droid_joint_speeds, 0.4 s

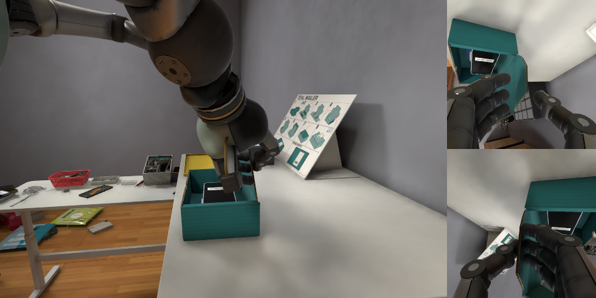R joints 98 50 -124 101 -15 6 -28, 629 -129 155, 39 62 -68, -92 27 -28, 0, tips 0 -7 144, 23 8 146, 0 8 146, -23 7 146. L joints 104 60 -122 101 -23 16 -28, 624 203 199, 37 -63 -69, 93 31 21, 30, tips 0 25 145, 23 -23 147, 0 -23 146, -23 -23 147. Torso joints 820. Base. Camera 538 -509 269, 12 97 -22, 99 -12 -1

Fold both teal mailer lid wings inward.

[0.00, 0.00, 0.00, 0.00, 0.00, 0.00, 0.00, 1.00, 0.000, 0.000, 0.000, 0.000, 0.000, 0.000, 0.000, 0.000, 0.000, 0.000, 0.000, 0.000, -0.05, -0.05, 0.00, -0.01, 0.06, -0.10, -0.16, 0.75, 0.000, 0.000, 0.000, 0.000, 0.000, 0.000, 0.000, 0.000, 0.000, 0.000, 0.000, 0.000, -0.001, 0.000, 0.000, 0.000]
